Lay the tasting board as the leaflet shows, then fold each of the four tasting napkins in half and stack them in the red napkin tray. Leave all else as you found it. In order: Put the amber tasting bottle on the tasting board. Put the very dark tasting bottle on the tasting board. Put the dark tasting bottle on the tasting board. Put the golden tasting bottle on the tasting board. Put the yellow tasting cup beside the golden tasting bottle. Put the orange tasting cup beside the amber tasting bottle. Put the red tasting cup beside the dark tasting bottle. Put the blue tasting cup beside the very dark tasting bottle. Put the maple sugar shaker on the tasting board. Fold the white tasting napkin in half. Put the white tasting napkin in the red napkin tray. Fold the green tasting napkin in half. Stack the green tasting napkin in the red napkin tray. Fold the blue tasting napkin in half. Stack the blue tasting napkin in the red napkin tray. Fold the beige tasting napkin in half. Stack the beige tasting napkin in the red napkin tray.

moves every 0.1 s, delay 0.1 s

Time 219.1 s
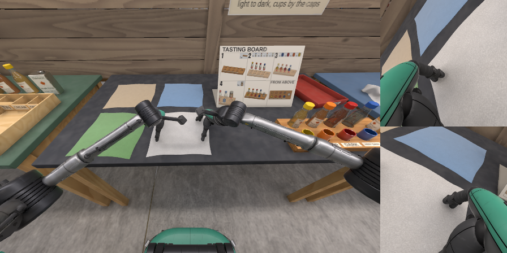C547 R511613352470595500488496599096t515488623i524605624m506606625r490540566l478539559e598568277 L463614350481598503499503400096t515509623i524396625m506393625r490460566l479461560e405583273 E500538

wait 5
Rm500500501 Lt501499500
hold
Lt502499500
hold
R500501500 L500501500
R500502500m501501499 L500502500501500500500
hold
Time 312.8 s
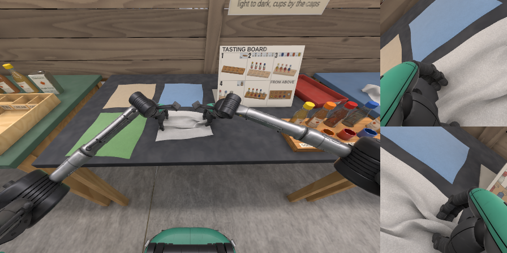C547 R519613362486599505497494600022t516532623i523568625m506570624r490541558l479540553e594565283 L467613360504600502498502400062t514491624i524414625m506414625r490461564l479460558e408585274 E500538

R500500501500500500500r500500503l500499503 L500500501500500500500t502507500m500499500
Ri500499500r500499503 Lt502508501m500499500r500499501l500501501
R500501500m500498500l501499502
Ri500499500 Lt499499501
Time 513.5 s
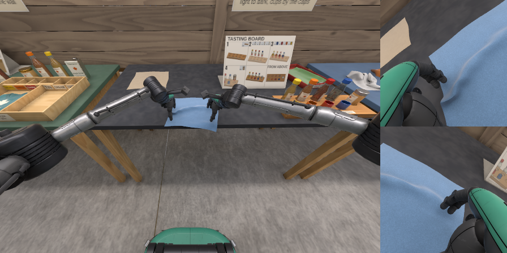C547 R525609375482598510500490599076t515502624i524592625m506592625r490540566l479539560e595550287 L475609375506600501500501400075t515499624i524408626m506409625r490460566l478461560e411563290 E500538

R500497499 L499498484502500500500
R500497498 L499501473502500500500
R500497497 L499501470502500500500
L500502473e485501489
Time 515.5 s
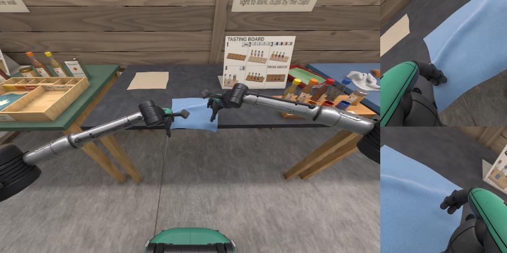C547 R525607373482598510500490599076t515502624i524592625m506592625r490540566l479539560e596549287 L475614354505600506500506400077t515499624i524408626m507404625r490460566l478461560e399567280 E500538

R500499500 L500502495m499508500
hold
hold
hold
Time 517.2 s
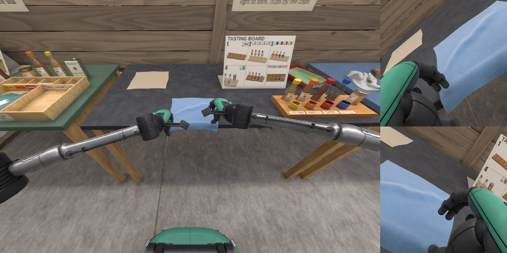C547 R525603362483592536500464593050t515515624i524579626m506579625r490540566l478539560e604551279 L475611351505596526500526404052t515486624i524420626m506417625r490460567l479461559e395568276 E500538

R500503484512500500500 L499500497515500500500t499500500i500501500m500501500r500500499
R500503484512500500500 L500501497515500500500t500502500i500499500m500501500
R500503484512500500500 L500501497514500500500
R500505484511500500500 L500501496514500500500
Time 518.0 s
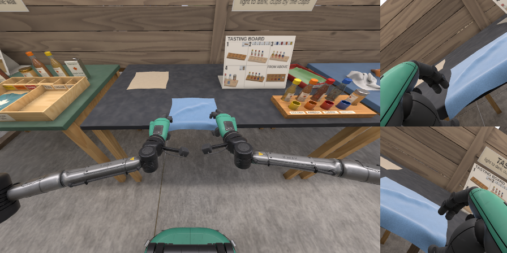C547 R525605350483574565500434575050t515514624i524579626m506579625r490540566l478539560e609562269 L474612349505577563500563423050t515486624i524421625m506421625r490460566l479461559e393575268 E500538

R500511490512500501500 L500508495514500500500
R500512494513500500500e494512499 L500508497514500500500
R500514497514500500500e491513502 L500509498515500500500
R500517500514500500500 L500509499515500500500
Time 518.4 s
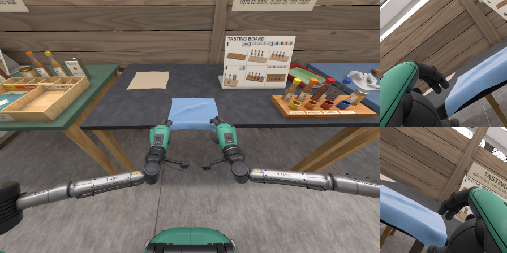C547 R525610346483561578500421562050t515514624i524579626m506579625r490540566l478539560e607567267 L474615348505563578500578437050t515486624i524421625m506421625r490460566l479461559e394579265 E500538

R500520502514500500500 L500510499515500500500
R500518503513500500500 L500509500513500500500
R500515503510500500500 L500507500510500500500
R500509502506500500500 L500504499506500500500
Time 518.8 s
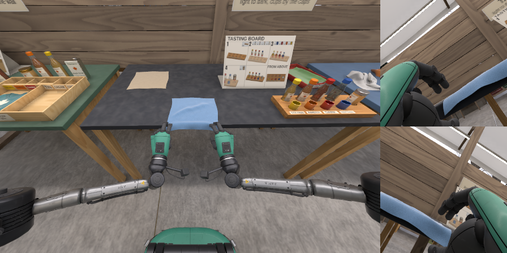C547 R525617348483545588500411545050t515514624i524579626m506579625r490540566l478539560e602574268 L474618348505546589500589454050t515486624i524421625m506421625r490460566l479461559e398584264 E500538

hold
hold
hold
R501500505 L500499505
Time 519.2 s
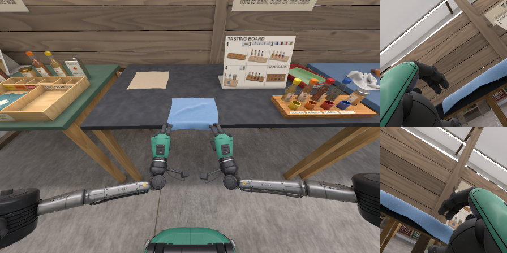C547 R525618348483541589500409542050t515514624i524579626m506579625r490540566l478539560e600576269 L474619348505542590500591458050t515486624i524421625m506421625r490460566l479461559e400585264 E500538

R502501510 L500499509
R502501515 L500498513
R502500517 L501498514
R501499516 L501497514
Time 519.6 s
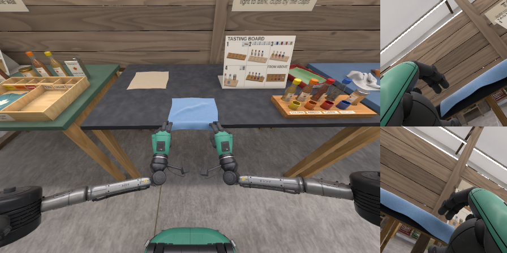C547 R525619353483541589500409542050t515514624i524579626m506579625r490540566l478539560e599576270 L474618352505542590500591458050t515486624i524421625m506421625r490460566l479461559e401585265 E500538

R501498514 L500497513
R501498511e496497506 L500496511e502496507
R500498508 L500495509
R499497505 L500495505
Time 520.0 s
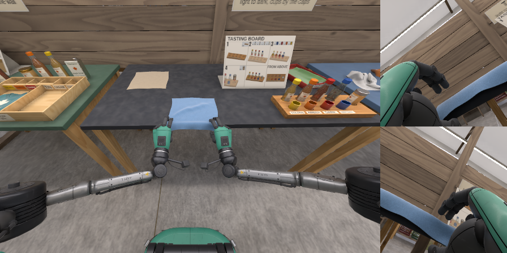C547 R526618358483541589500409542050t515514624i524579626m506579625r490540566l478539560e598576272 L475617358505542590500591458050t515486624i524421625m506421625r490460566l479461559e402585268 E500538

R500495502 L500495502
R500492500 L499495500
R500491500 L500494499
R500491500 L500494499
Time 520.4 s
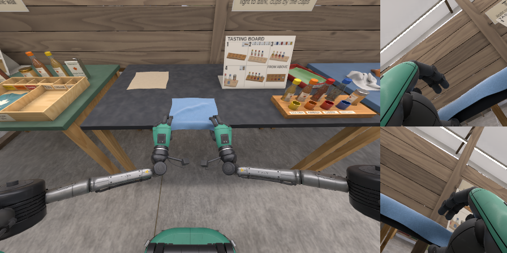C547 R526616359483541589500409542050t515514624i524579626m506579625r490540566l478539560e598575272 L474615359505542590500590457050t515486624i524421625m506421625r490460566l479461559e402584269 E500538

R500492499 L500495500
R500494499 L500496500
R500496500 L500497499
R500497500
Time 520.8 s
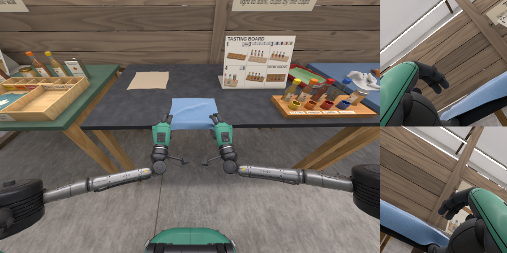C547 R526613359483542589500409542050t515514624i524579626m506579625r490540566l478539560e599574272 L474613358505542590500591457050t515486624i524421625m506421625r490460566l479461559e401583269 E500538

hold
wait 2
R500499499 L500499499
R500498498 L500498498
R500496497 L500497498
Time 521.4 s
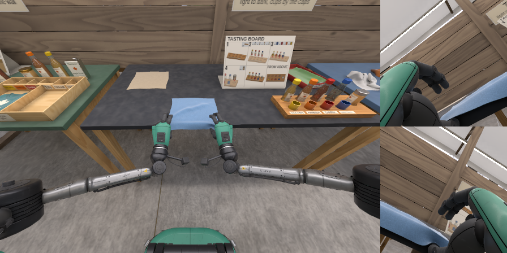C547 R526612359483542589500409542050t515514624i524579626m506579625r490540566l478539560e599574272 L474613358505542590500591457050t515486624i524421625m506421625r490460566l479461559e401583268 E500538

R500495496 L500497498
R500495497 L500497498
R500495498 L500496498
R501495498 L500496499
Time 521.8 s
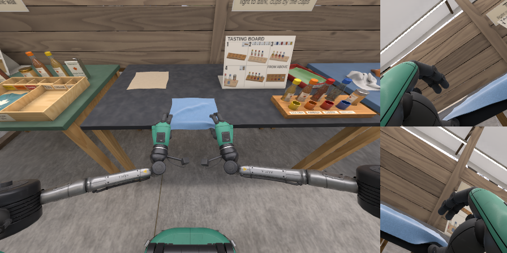C547 R526611358483542589500409542050t515514624i524579626m506579625r490540566l478539560e600573271 L474612357505542590500591457050t515486624i524421625m506421625r490460566l479461559e400583268 E500538

R501496498 L500497500
R500498499
hold
hold
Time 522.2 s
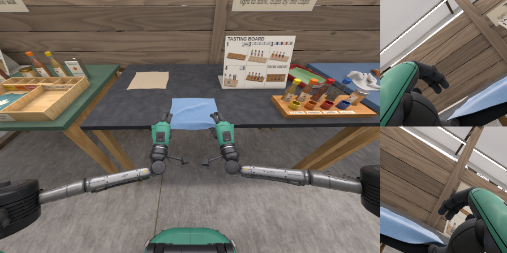C547 R526609357483542589500409542050t515514624i524579626m506579625r490540566l478539560e601572271 L474611357505542590500591457050t515486624i524421625m506421625r490460566l479461559e400583268 E500538

Rt500505500i500495500m500495500 L500501500t500495500i500505500m500505500
R500501500
R500502501t500505500i500495500m500495500 L500501499t500495500i500505500m500505500
R500502501t500504500i500494500m500495500 L500502499t500496500i500505500m500505500
R500502500t500503500i500494500m500495500 L500502500t500496500i500505500m500505500
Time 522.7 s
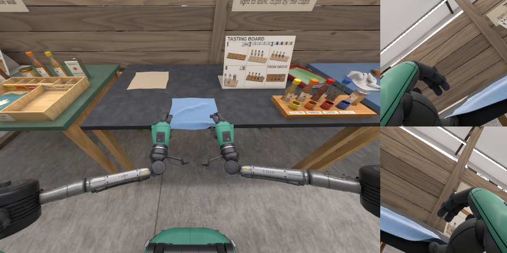C547 R526610358483542589500409542041t515519624i524575626m506574625r490540566l478539560e601573271 L474611357505542590500591458041t515481624i524425625m506426625r490460566l479461559e400583268 E500538

Rt500503500i500494500m500495500 L500501500t500496500i500505500m500505500
R500501500t500503500i500494500m500495500 L500501500t500496500i500505500m500505500
R500502500t500504500i500494500m500495500 Lt500496500i500505500m500505500
R500502500t500504500i500494500m500495500 L500501500t500496500i500505500m500505500
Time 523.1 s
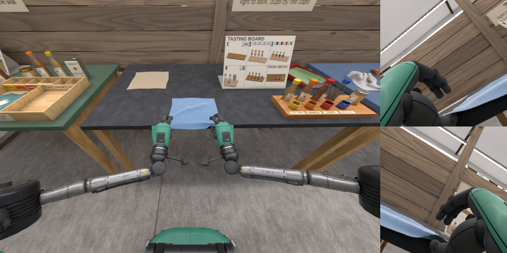C547 R526611358483541589500409542030t515522624i524567626m506568625r490540566l478539560e601573271 L474612357505542590500591457030t515477624i524432625m506432625r490460566l479461559e400583268 E500538

R500502500t500504500i500494500m500495500 L500502500t500496500i500505500m500505500
R500502500t500504500i500494500m500495500 L500502499t500496500i500505500m500505500
R500503499t500504500i500494500m500495500 L500502498t500495500i500505500m500505500
R500503498t500504500i500494500m500495500 L500503498t500495500i500505500m500505500
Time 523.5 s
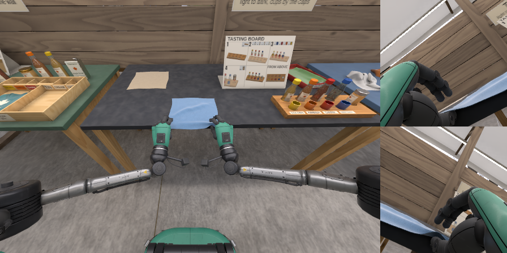C547 R526612358483541589500409542019t515527624i524560626m506562626r490540566l478539560e600573271 L474613357505542590500590457019t515472624i524438626m506438625r490460566l479461559e401583268 E500538

R500503498t499505500i500493500m500495500 L500503499t500495500i500506500m500505500
R500503499t499505500i500493499m500495500 L500503499t499495500i500506500m500505500
R500502499t500505500i500493498m500494500 L500503498t499495500i500506500m500505500
R500501499t500505500m500494500 Lt500495500i500506500m500505500
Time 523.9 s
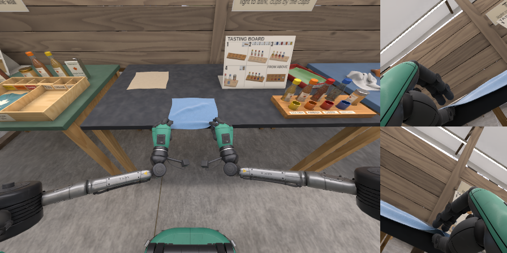C547 R526613357483541589500409542006t515533624i524552626m506555626r490540566l478539560e600574271 L474614357505542590500591458006t515466624i524445626m506445625r490460566l479461559e401584267 E500538

Rt500505500m500494499 Lt500495500i500506499m500505500
Rt500506500m500494499 Lt500495500i500505499m500505500
Rt500507500 Lt500494500m500505500
Rt501509498i498499500m500495498 Lt500492499
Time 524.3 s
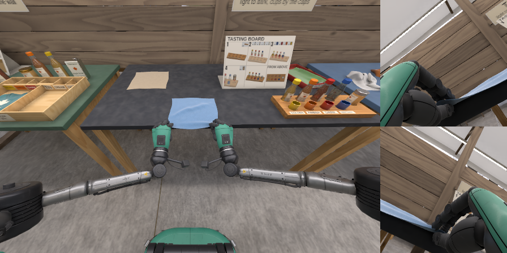C547 R526613357483541589500409542000t515535625i525548625m506552627r490540566l478539560e600574271 L474615356505542590500591458000t515462625i525450626m506450626r490460566l479461559e401584267 E500538

Rt502521492i497492497m499488493r500500498l501500498 Lt501491497i498505498m500504497
Rt503532486i495486494m498483490r500500497l501500497 Lt502479492i496510496m499510494r500500498l500500498
Rt504533484i494484493m496482490r500500497 Lt503468485i494515493m498515490r500500497
Ri494487494m496483490r500500497l501500497 Lt504465483i494516492m498516490l500500497
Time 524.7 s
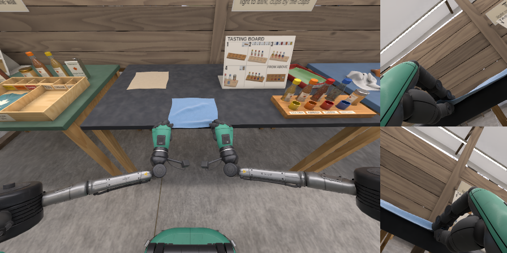C547 R526613357483542589500409542000t515541624i525547625m508549626r490540564l479539558e600574271 L474614356505542590500591458000t516461625i524452625m506451626r490460565l479461559e401584267 E500538

Rr500500497 Lr500500497
Rr500500497l500500498 Lr500500497l501499498
Ri495488494r500500497l500500498 Ll501499498
Rl500500498 Lr500500497l500499498
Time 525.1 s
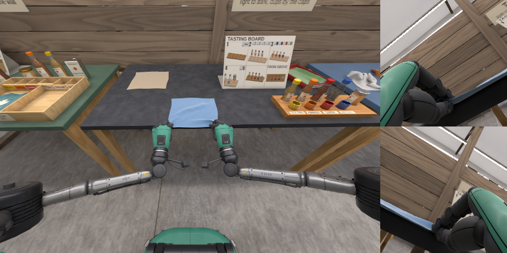C547 R526613357483542589500409542000t514542624i524545624m506548626r490540561l479539555e600574271 L475615356505542590500591458000t515459625i524451625m506454625r490460561l479460556e401584267 E500538

Ri495488494r500501497l500501498 Ll500500498
R500499499i496487493l500501498 L500499500r500499497l500500498
R500496497499500500500e502495501 L500496498499500500500l500499498
R499493495497500500500i495488494r500501499l500501499 L500492496497500500500
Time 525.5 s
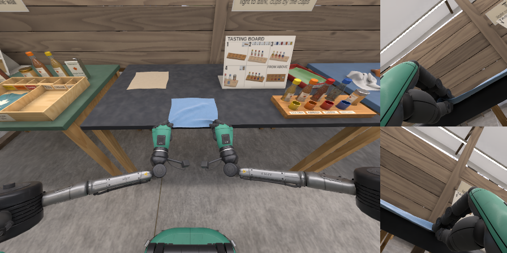C547 R526613357483541589500409542000t514542624i524545624m506548626r490541558l479540552e600574271 L475614356505542590500591458000t515459625i524451625m506454625r490460558l479460553e401584267 E500538

R499491495497500500500 L500490495497500500500r499499499l500499499
R499491495497500500500r499501499l500501499 L500491494497500500500
R499491495497500500500r499501499 L501491494497501500500r500499499
R500492495497500500500r499502499 L500492495497500500500r500499499
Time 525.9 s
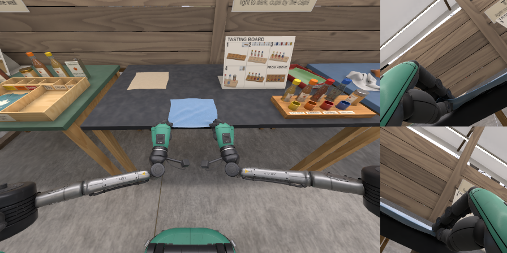C547 R525610355483545588500411546000t514542624i523546624m506548626r490541557l478541551e602572271 L475611354505546589500589454000t515459625i524451625m506454625r490458557l478458551e399583267 E500538

R500495497 L500494498498500500500
Rr500501500 Lr500499499
hold
hold
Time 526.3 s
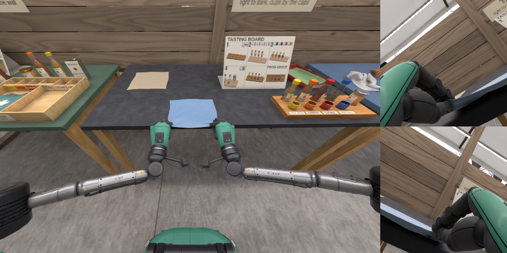C547 R525608354483547586500412548000t514542624i523546624m506548626r490543556l478541551e604571270 L475609353505549587500587451000t515459625i524451625m506454625r490458556l478458551e397582266 E500538

hold
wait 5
R500495498497500500500 L500495498497500500500
R500490496494500500500 L500490496494500500500
R500485494491500500500 L500485495491500500500e491489502
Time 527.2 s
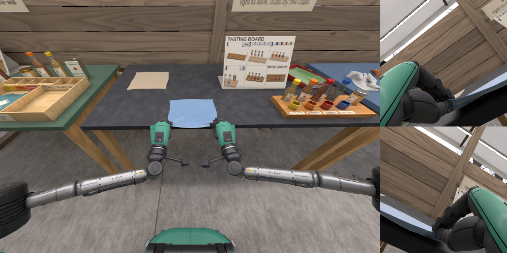C547 R525607353482550585500414551000t514542624i523546624m506548626r490543556l478541551e604570269 L475608353505551586500586449000t515459625i524451625m506454625r490457556l478458551e397581266 E500538

R500483493489500499500 L500483494489500500500e491487503
R500481493488500499500 L500481494488500500500t504468484e491488502
R500480492489500500500 L500481494489500500500e492488502
R500481491489500500500 L500481493489500500500
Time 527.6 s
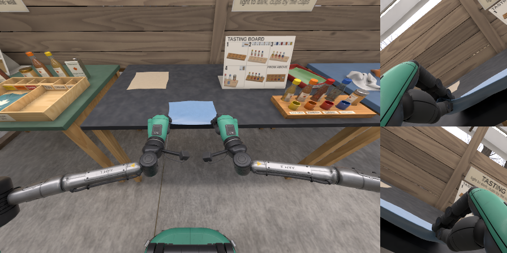C547 R525601350483563576500423564000t514543624i524546624m506549626r490543556l478541551e608564268 L475601350505564576500577436000t515458625i524451625m506454625r490457556l478458551e393576267 E500538

R500480492490500500500 L500480493490500500500
R500481492490500500500 L500481493490500500500
R500480492491500500500 L500481494491500500500
R501480493491500500500 L500481494491500500500
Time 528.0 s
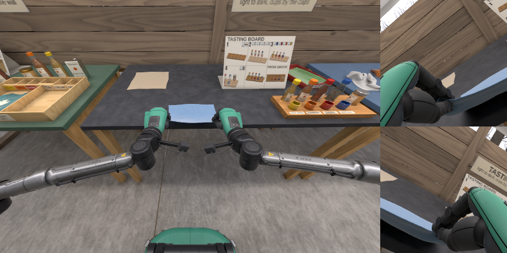C547 R525593346483573566500433575000t514543624i524546624m506549626r490543556l478541551e612559267 L475594347506575566500566425000t515458625i524451625m506454625r490457556l478458551e391572268 E500538

R500481493492500500500e505484501 L500481494492500500500
R500481492493500500500 L500481494493500500500
R500481492493500500500 L500481494493500500500
R500481492493500500500 L500481494493500500500e500488508
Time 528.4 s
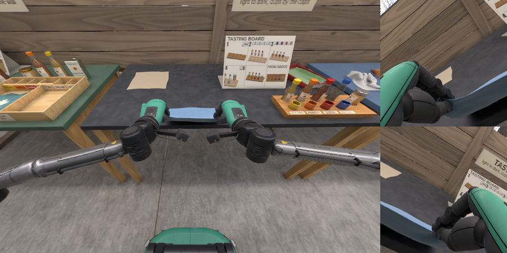C547 R525585342483580557501442582000t514543624i524546624m506549626r490543556l478541551e614552266 L475586344506582557500557418000t515458625i524451625m506454625r490457556l478458551e390568270 E500538

R500482492494499499500 L500482494494500500500
R500486494495500499500 L500485496495500500500
R500489495497500500500 L500489497
R500493498 L500494498498500501500
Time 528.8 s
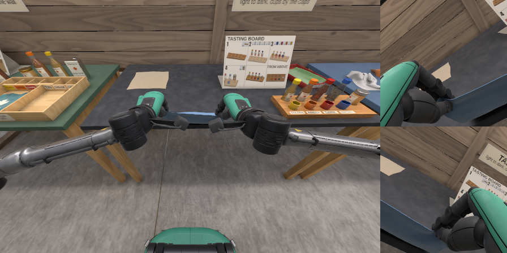C547 R525579339483585550500449586000t514543624i524546624m506549626r490543556l478541551e615548266 L475579342506586550500550414000t515458625i524451625m506454625r490457556l478458551e390564273 E500538

R500497499499500500500
R500500500 L500500500500500500500
L500500500
hold
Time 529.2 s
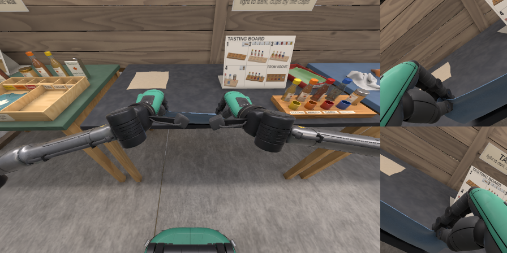C547 R525577339483585549500450587000t514543624i524546624m506549626r490543556l478541551e615547266 L475578341505587550500550413000t515458625i524451625m506454625r490457556l478458551e390563273 E500538

hold
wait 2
R500501506498500500500 L500501505498500500500
R500502513496500500500 L500502510495500500500
R500504520493500500500 L500503516493500500500
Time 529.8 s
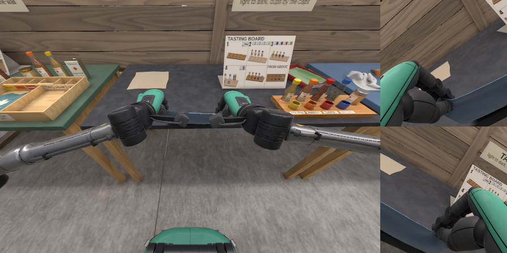C547 R525578340483586548500452588000t514543624i524546624m506549626r490543556l478541551e615547267 L475579343505588548500548412000t515458625i524451625m506454625r490457556l478458551e390563274 E500538

R500505523492500500500 L500505519492500500500
R500506524491500500500e491495513 L499506520491500500500
R500507523491500500500e491494513 L500508520491500500500
R499509522491500500500 L500509520491500500500
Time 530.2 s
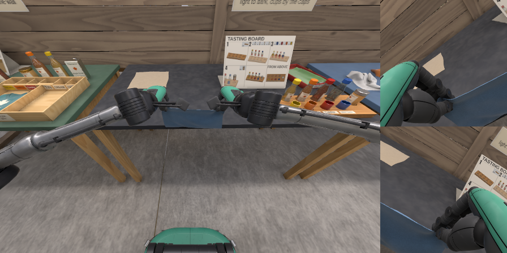C547 R525581350483592536500463593000t514543624i524546624m506549627r490543556l478541551e612547271 L475582350505593536499536407000t516457624i524451625m506454625r490457556l478458551e393563277 E500538

R500511522490500500500 L500511520490500500500
R500512522490500500500 L499512520490500499500
R500513521491500500500 L500514520491500499500
R500515520491500500500 L500515519491500500500
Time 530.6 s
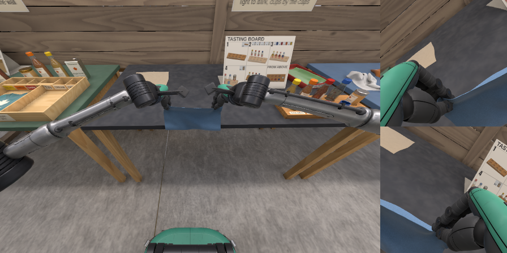C547 R525586359483596523500477597000t514543624i524546624m506549627r490543556l478541551e607546277 L475587358506597522500522403000t516457624i524450625m506454625r490457556l478458551e398563281 E500538

R500516519490500500500 L500516518490500500500e513497511
R500518518489500500500 L500517517489500500500
R500518517489500500500 L500518516489500500500
R500520515489500500500 L500519515489500500500
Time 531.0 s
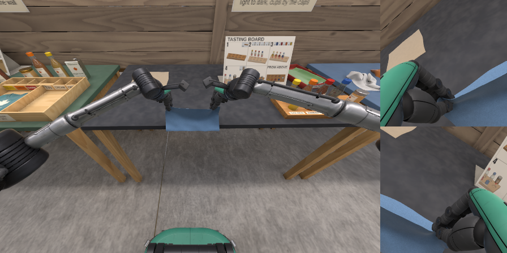C547 R525594366483598507500493600000t514544623i524546624m506549627r490543556l478541551e601547283 L475595365505600507500507400000t516457624i524450625m506454625r490457556l478458551e403562286 E500538

R500519514489500500500 L499519514489500500500
R500517512490500500500 L499516511490499500500
R500512508493500500500 L500512507493499500500
R500506504496501500500 L500506503496500500500
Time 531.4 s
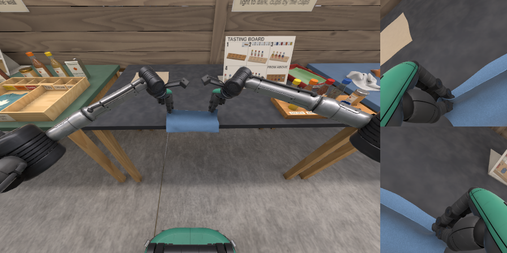C547 R525602371482598492500508600000t514544623i524547624m506549627r490543556l478541551e594549288 L475603370505599491500491400000t516457624i524450626m506454625r490457556l478458551e410563290 E500538

hold
hold
hold
L500500500
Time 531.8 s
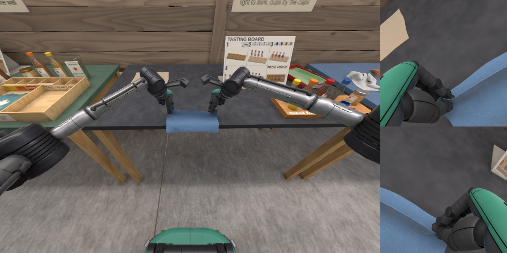C547 R525603372482598490500510599000t514544623i524547625m506549627r490543556l478541551e592549290 L475604370505599489500489401000t516457624i524450626m506454625r490457556l478458551e412563291 E500538

hold
hold
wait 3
R500502501 L500502501
R500505503498500500500 L500504502498500500500
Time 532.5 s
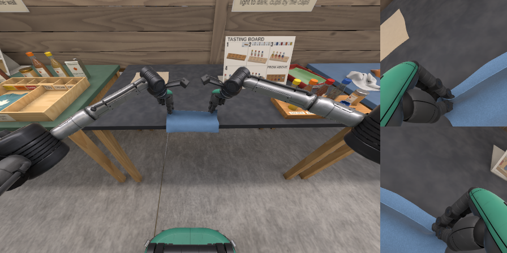C547 R525603372482598490500510599000t514544623i524547624m506549627r490543556l478541551e592549289 L475604371505599489500489401000t516457624i524450626m506454625r490457556l478458551e412563291 E500538

R500508505497500500500e493498505 L500507504497500500500
R501509507497500500500 L501508505497500500500
R501509508497500500500 L501510505497500500500
R500509507496500500500 L501509505497500500500
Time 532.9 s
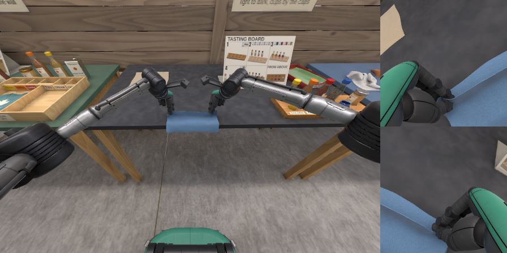C547 R525606374482597486500514599000t514544623i524547625m506549627r490543556l478541551e589549291 L475607372505599485500485401000t516457624i524450626m506454625r490457556l478458551e414563292 E500538

R500509507497500500500 L501510505497500500500
R501508507497500500500 L501510505497500500500
R501507506 L500509504497500500500
R501506505498500499500 L500506503
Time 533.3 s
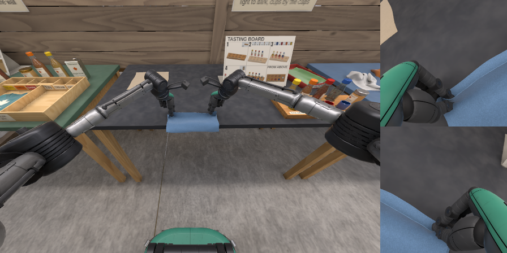C547 R526610377482597481500519598000t514544623i524547625m506549627r490543556l478541551e585550293 L475611374505598480500480402000t516457624i524450626m506454625r490457556l478458551e418564293 E500538

L500503502
hold
hold
hold
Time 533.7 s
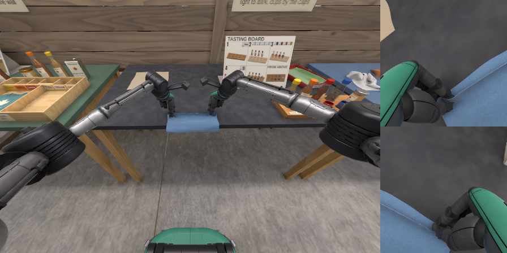C547 R526611378483596480500521598000t514544623i524547625m506549627r490543556l478541551e583551294 L475613375505598479500479402000t516457624i524450626m506454625r490457556l478458551e420564293 E500538

hold
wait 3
L500500500499500500500
Rt504526487i495488494m498485490 Lt503472486i495516493m499512493r500500501
Rt502508496i500504501m500502498r500499502l501499503 L500499500500500500500t501490495i499501499m500496499r500501503l501501502
